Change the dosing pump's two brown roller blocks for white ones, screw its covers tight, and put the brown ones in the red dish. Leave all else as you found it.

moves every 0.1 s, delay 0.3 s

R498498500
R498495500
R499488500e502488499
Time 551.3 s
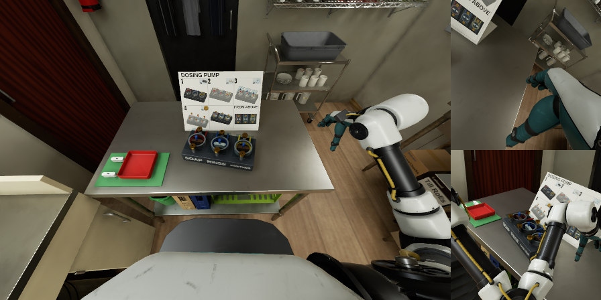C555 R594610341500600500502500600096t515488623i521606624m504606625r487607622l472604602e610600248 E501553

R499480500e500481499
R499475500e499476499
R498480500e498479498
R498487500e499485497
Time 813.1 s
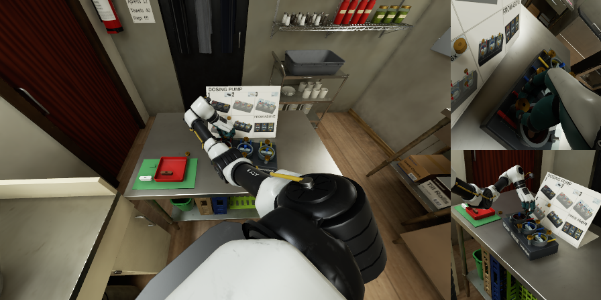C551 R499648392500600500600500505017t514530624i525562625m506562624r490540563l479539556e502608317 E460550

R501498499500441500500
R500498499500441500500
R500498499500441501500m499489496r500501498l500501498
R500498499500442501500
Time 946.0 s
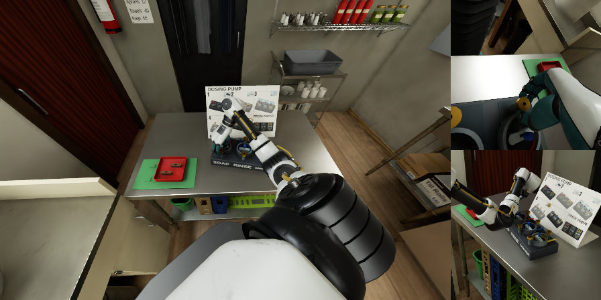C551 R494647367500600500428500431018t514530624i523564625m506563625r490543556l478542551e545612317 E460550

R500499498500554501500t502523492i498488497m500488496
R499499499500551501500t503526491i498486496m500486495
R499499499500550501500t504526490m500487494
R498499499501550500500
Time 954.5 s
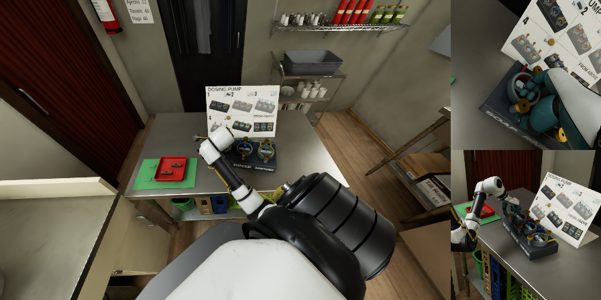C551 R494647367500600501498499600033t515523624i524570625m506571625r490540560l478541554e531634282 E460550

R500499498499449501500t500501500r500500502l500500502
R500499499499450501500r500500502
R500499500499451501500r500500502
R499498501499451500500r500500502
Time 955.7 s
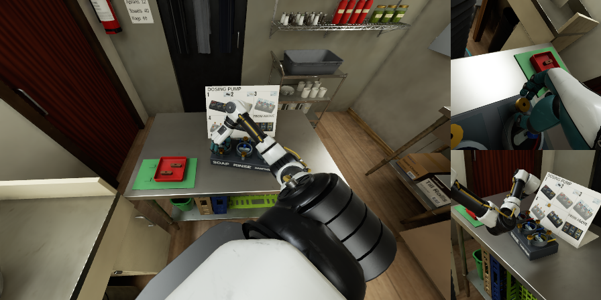C551 R493647367498600501422499438032t515524624i524570625m506571625r490540566l478540559e551612315 E460550

R501499499500500500500
R500499499
Rt500508500i500493500m500492500
Rt500503500i500499500m500499500
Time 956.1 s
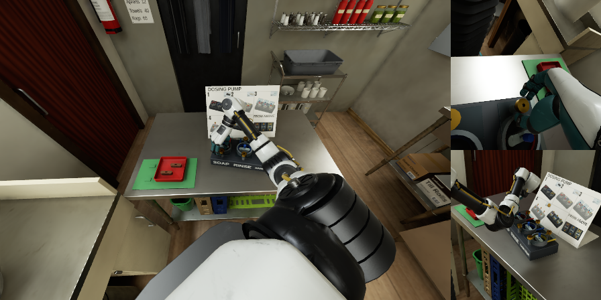C551 R494647367499600500427500431032t515524624i524570625m506571625r490540566l478540559e545612317 E460550

Rt500501500m500499500
Ri500496500m500495500
Ri500496500m500496500
Rm500495500
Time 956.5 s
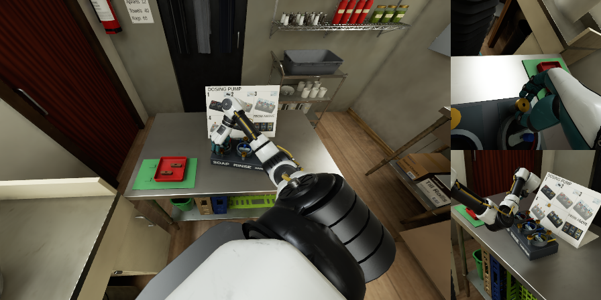C551 R494647367499600500428500431025t515527624i524567625m506567625r490540566l478540559e545612317 E460550

Ri500496500m500497500
Rt501508498i499497499m500496498r500500499
Rt502518495i499493498m499493497r500500497l500500498
Rt502516496l501500497
R500498499500507500500t502517495i499492498m499493497r500500497
R500498499500528500500t502518495m500492497r500500497l501501498
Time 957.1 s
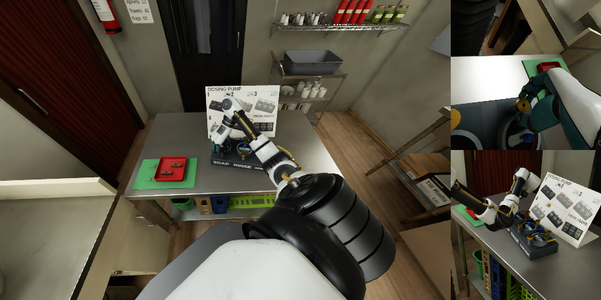C551 R494647367499600500428500431020t515527624i523563625m507562625r490540566l478540559e545612317 E460550

R500498499500547500500t502519494i498490497m500491496l500500498
R500498498500554500500t502520494i498489497m500491497r500500497l500500498
R500498498500552500500t503523492i498487495m500489495l500500498
R499498498500550500500t504526491i498486495m500487495r500501497l500501498
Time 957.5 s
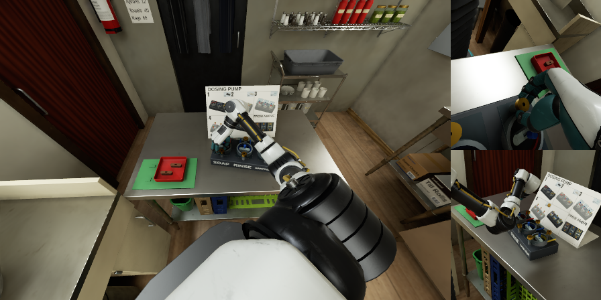C551 R494647367500600500413500452018t515529624i524563625m506561624r490540562l479540556e550612315 E460550

R499499498501549501500l500501498
R499499498501550501500r500501498l500501498
R499499498500551500500r500501498l500501498
R499498498500552500500
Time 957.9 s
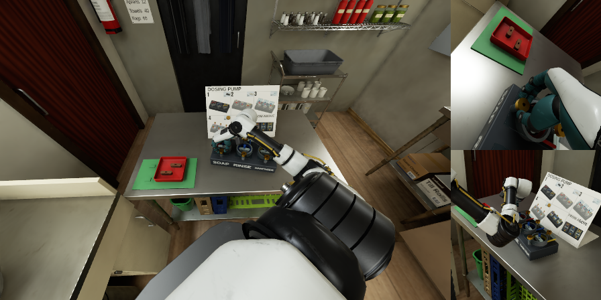C551 R494647367500600500403500523017t513529624i524562625m507561625r490541559l479541553e569610306 E460550

R499499499500552500500
R498499499500553499500r499501499
R498498499500555499500
R498499498500556499500
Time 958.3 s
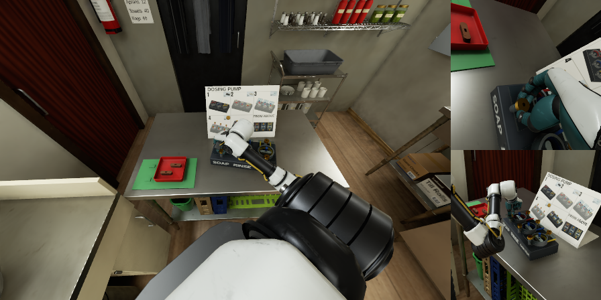C551 R494647367499600500442499581017t513530624i524562625m507562625r490542556l478542551e563622294 E460550

R498499499499558499500
R498499499499559499500
R498498499499559499500
R498498499499556499500
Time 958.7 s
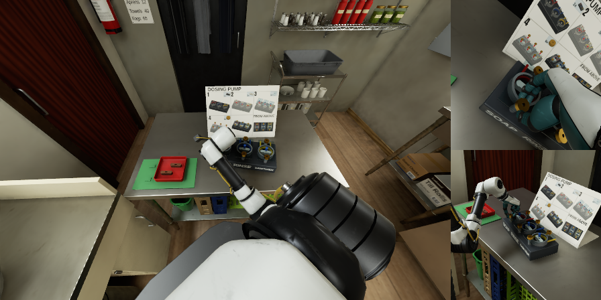C551 R494647367498600501515500599017t514530624i524562625m507561625r490542556l478542551e533634282 E460550

R498498499500538499500
R498498499500516499500t506526490r500501500
hold
hold
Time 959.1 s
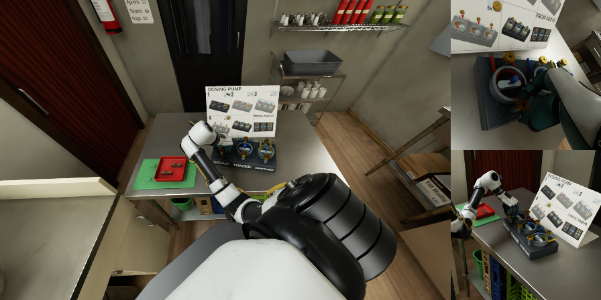C551 R494647367499600500581501558017t513530624i524562625m507561625r490542556l478542551e512631287 E460550

Rt503515496i499493498m499493497
R498498499500496500500t499501500i500499500m500499500r500499500
R498499499500477500500t499498500i500502500m500502500
R498499499499455500500t499496500i500504500m501504500
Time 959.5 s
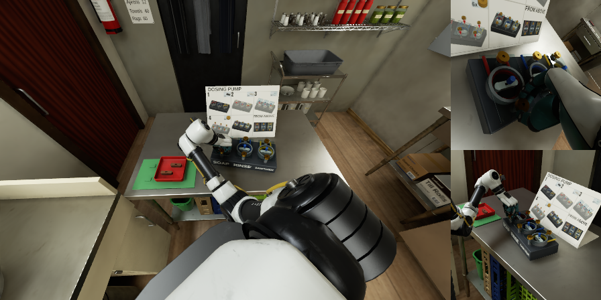C551 R494647367500600501585500553017t514530624i524562625m507561625r490543556l478542551e509630289 E460550

R499499499500444500500t500494500i500507500m500508500r500500502l500499501
R500498499501441500500t501495500i500507500m500508500r500498503l500498504
R500498499501442500500t502497500i500504500r500499506l500499503
R500498499501443500500t501500500i500501500m500502500r500499504l501499505
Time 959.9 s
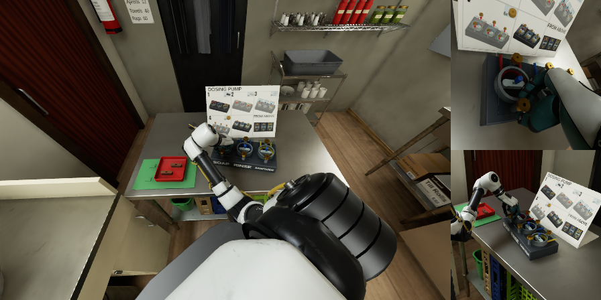C551 R494648367499600500556501583024t513526624i524566625m507565626r490542556l478542551e515632285 E460550

R499499499500445500500m500499500
R499499498500447500500t500501500r500500502l500500503
R499498498500448500500r500500502l500500502
R499498498500449500500r500500502
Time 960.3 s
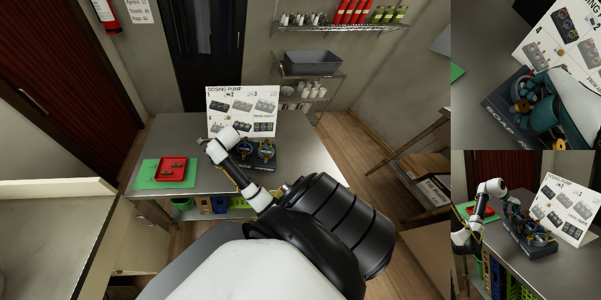C551 R494647367500600501478499598033t514523624i524571625m507572626r490541562l478540556e540633284 E460550

R500499499499449501500r500500502
R500499500499450501500r500500502l501500501
R500498501499451501500
R499498501500451500500
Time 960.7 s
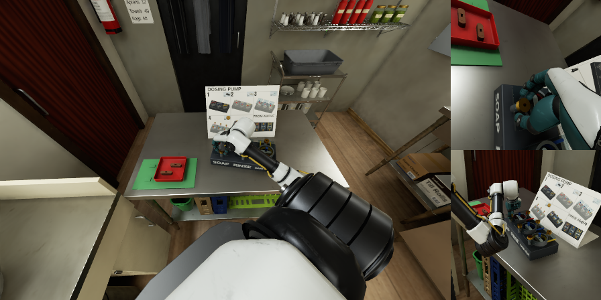C551 R493647366501600501418500557032t515523624i524571625m507570625r490541564l478540558e566619296 E460550

R499498501500450500500l500499501
R499498500499447500500
R499498500499444500500
R499497499499458500500
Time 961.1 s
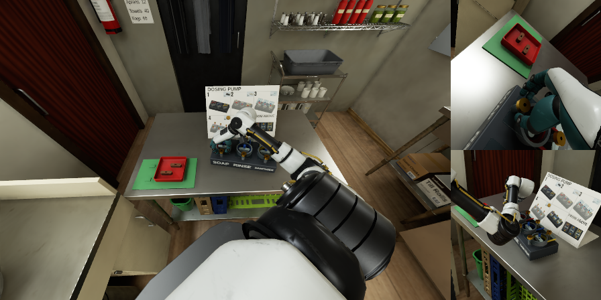C551 R494648366500600501401500490032t515523624i524571625m507570625r490541565l479540559e567610308 E460550

R499497498499480499500
hold
R501498498500499499500
hold
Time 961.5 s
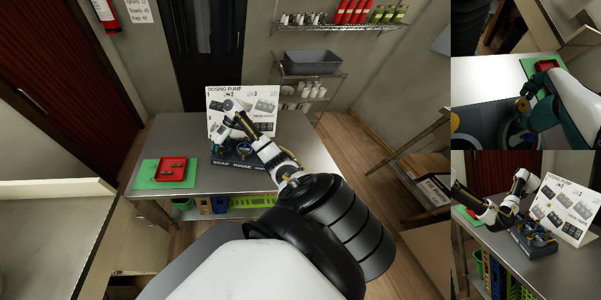C551 R494647366498600500427499432032t515523624i524571625m507570625r490541566l479539560e547612316 E460550

hold
Rt500502500i500498500m500497500
Rt500510500i500490500m500495500
Ri500490500m500494500
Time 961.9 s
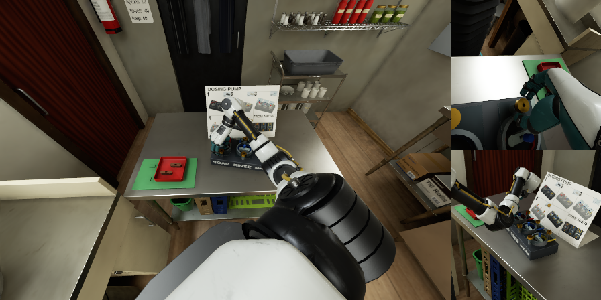C551 R494647367499600500428500431032t515523624i524571625m507570625r490541566l478539560e544612317 E460550

Rt500501500i500495500m500494500
Rt501498500m500494500
Rt501509497i499495498m499497498l500500499
Rt502521494i498490497m499494497r500500497l501500498
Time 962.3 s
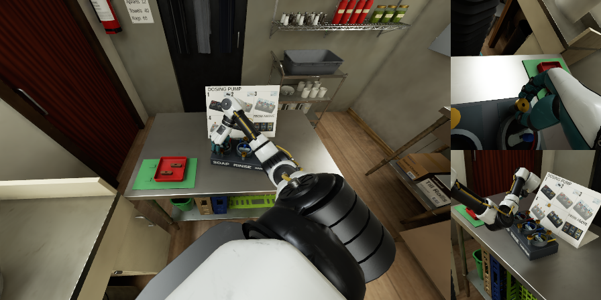C551 R494647367500600500428500431021t514528625i524563626m507565626r490541566l478539560e544612317 E460550

Rt503527491i498488496m499492495l501500497
R500498499500501500500t503523493i498490497m500494497r500500497
R500499499500517500500t504524492i498488496m500493497r500500497l501501497
R500499498500539500500t504525492i498487496m500492497
R500498498500552500500t504527490i498485495m499491496r500500497l501501498
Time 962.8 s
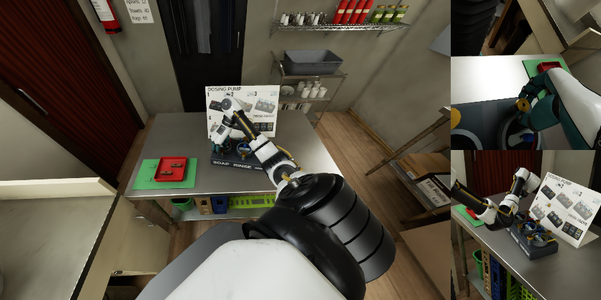C551 R494647367500600500428500431018t514529624i524562625m506562624r490541563l479539558e544612317 E460550

R500499498500554501500t504528490r500500497l500500498
R500499498501552501500m500490495l500500498
R499499498501550500500r500501497l500500498
R498499499500549500500i497484494l500501498
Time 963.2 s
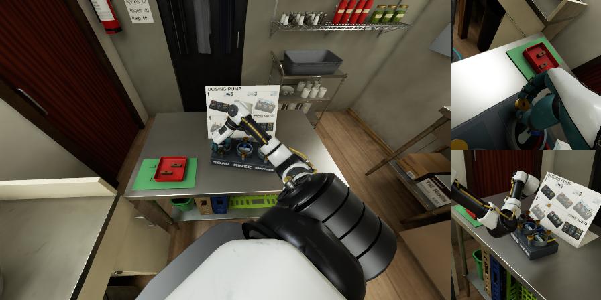C551 R494647367500600500402500478017t513530624i524562625m506562624r490541560l479540555e564610310 E460550

R498499499500550501500
R498499499501551500500t507527489r499501499
R499499499501553500500
R498499499500554500500t508527490r500501499l500501499
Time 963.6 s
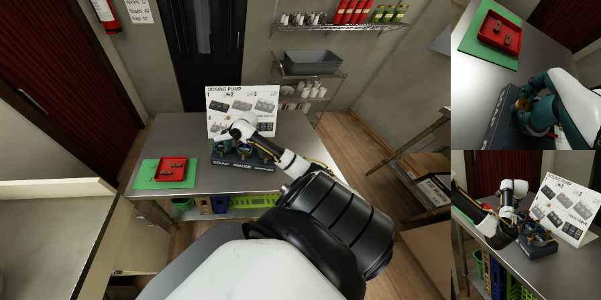C551 R494647367500600500408500539017t512531624i524562625m507563624r490541557l479540552e571612302 E460550

R498498499500555500500
R498498499500556499500
R499499499500556499500
R498499499499558499500
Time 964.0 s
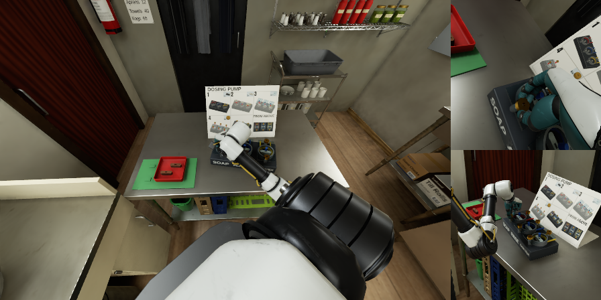C551 R494647367499600500458499591017t512530624i524562625m507563624r490542556l478541551e553629288 E460550

R498499499499559499500
R498498499499559499500
R498498499500549499500t508527489m499490496r499501500
R499498499500527498500
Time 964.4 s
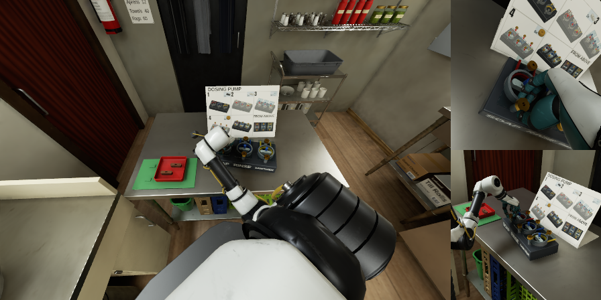C551 R494648367498600500535500594017t513530624i524562625m507562624r490542556l478542551e523634282 E460550

hold
hold
R499498500t506522492i497487495m499492497
R499498500500496500500t502509498i499495499m500497499
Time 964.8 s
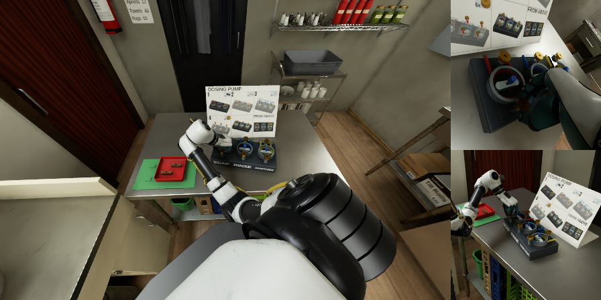C551 R494648367499600501584500554017t513530624i524562625m506562624r490543556l478542551e509630288 E460550

R499499500500477500500t500499500i500501500m500501500
R499499500500455500500t500497500i501503500m501503500
R499499499500443500500t500496500i500505500m500505500
R500498499501442500500t500493500i500507500m500508500r500500503l500499501
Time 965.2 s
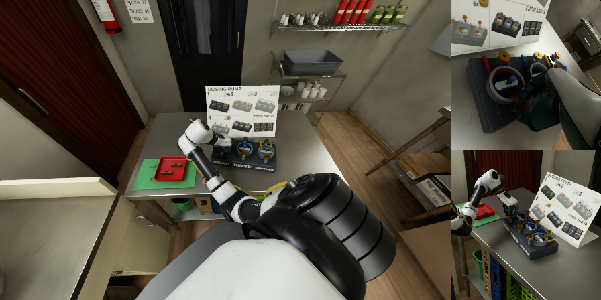C551 R494648367500600500584500554018t514530624i524563625m506562624r490543556l478542551e509630288 E460550

R500498499501443500500t501495500i499505500m500508500r500500504l501498505
R500498499500444500500t501497500m500503501r500499504l500499504
R500498498500445500500t501500500r500498506l500499503
R499498498500446501500r500497504l501498503
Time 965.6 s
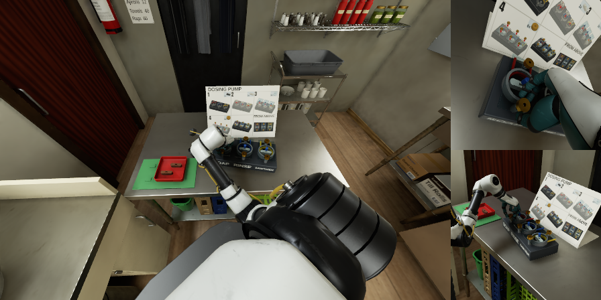C551 R494648367500600500528500596027t514525624i524568626m506568624r490543556l478541551e525634282 E460550

R499499498500447501500i500499500m500499500r500498503l501498503
R499499499499448501500r500500502
R499498499499450501500r500500502
R499498500500450501500l500501501
